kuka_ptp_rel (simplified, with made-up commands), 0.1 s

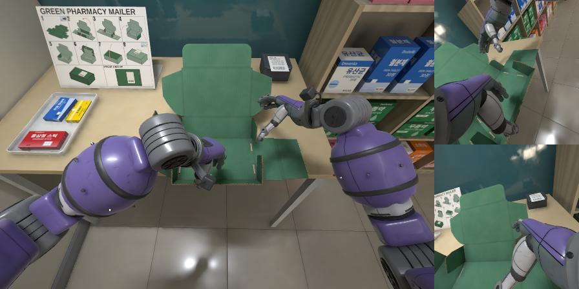R joints 37 28 -12 109 49 -66 50, 522 -116 140, 3 74 -67, 98 -16 -14, 96, tips 15 -36 107, 21 129 107, 4 129 109, -13 130 105. L joints 52 29 -53 128 31 -92 31, 371 20 101, -11 8 -99, -80 58 14, 60, tips 15 -10 125, 21 -84 125, 4 -84 126, -12 -84 122. Torso joints 467. Base. Head 0 54. Camera 142 0 545, 59 0 -81, 0 -100 0

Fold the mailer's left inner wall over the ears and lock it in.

R: PTP_REL {A1 -0.72, A2 -0.13, A3 -0.07, A4 -0.51, A5 -0.09, A6 0.96, A7 -0.69}
L: GRIP(60.0)
